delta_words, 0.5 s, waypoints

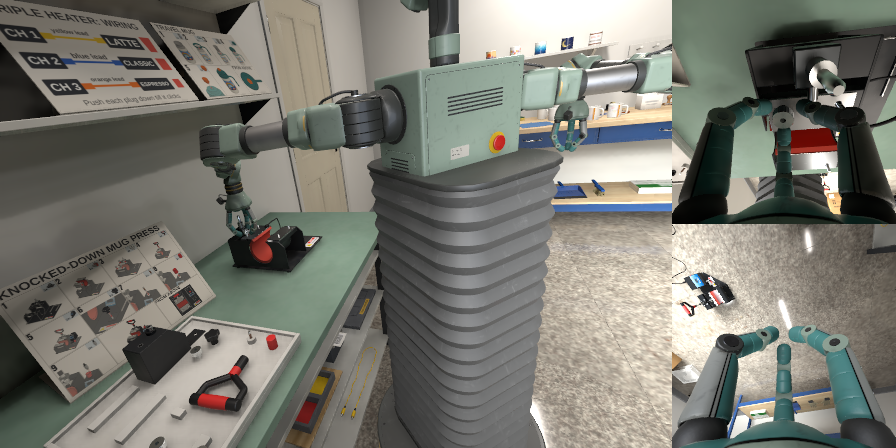R 751 277 1083, 0 100 0, -34 0 94, 14, tips 0 -15 147, 13 8 146, -13 7 146. L -397 408 1061, 0 100 0, -4 0 100, 32, tips 0 24 146, 21 -12 146, -21 -12 146. Base. Camera 1372, -6 38 92, 99 15 0

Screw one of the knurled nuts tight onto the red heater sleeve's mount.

R right 2 down 1 tipaway 0 open 1t500500500i500501500m500501500 L right 2 up 1 ccw 74 open 1t500501500i501500500m500500500 B500499500
